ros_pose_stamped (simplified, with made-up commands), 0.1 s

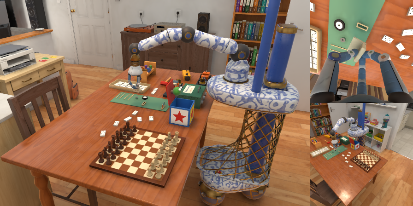R 669 200 136, 2 0 -100, 16 99 0, 7, tips 0 -17 146, 7 6 144, -6 6 144. Base. Camera 59 1514 760, 30 -84 -46, -94 -34 0
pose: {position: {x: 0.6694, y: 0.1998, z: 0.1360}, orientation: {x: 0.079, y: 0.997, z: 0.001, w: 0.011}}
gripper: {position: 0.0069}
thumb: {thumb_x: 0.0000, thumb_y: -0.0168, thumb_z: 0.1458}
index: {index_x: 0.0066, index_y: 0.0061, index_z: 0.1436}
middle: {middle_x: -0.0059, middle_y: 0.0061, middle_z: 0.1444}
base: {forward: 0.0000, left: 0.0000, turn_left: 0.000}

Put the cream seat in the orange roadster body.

pose: {position: {x: 0.6474, y: 0.1638, z: 0.1682}, orientation: {x: 0.180, y: 0.984, z: 0.001, w: 0.009}}
gripper: {position: 0.0000}
thumb: {thumb_x: 0.0000, thumb_y: -0.0040, thumb_z: 0.1398}
index: {index_x: -0.0023, index_y: -0.0018, index_z: 0.1375}
middle: {middle_x: 0.0047, middle_y: -0.0029, middle_z: 0.1366}
